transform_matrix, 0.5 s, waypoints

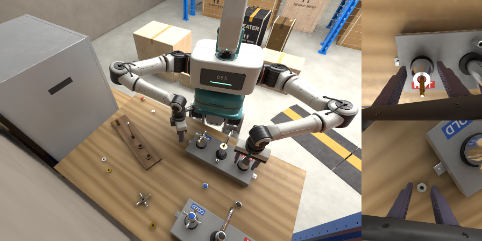R 320 -161 31, 0 0 -100, 88 48 0, 41. L 415 182 67, -7 3 -100, -20 -98 -1, 68. Base. Camera 859 17 870, -60 -19 -78, -27 96 -3
right matrix: -0.482 0.876 0.001 0.320 0.876 0.482 0.003 -0.161 0.003 0.002 -1.000 0.031; gripper: 0.041
left matrix: 0.977 -0.199 -0.074 0.415 -0.198 -0.980 0.026 0.182 -0.078 -0.011 -0.997 0.067; gripper: 0.068
base: 0.000 0.000 0.000

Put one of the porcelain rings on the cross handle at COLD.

right matrix: -0.481 0.877 0.000 0.321 0.877 0.481 0.006 -0.160 0.005 0.003 -1.000 0.031
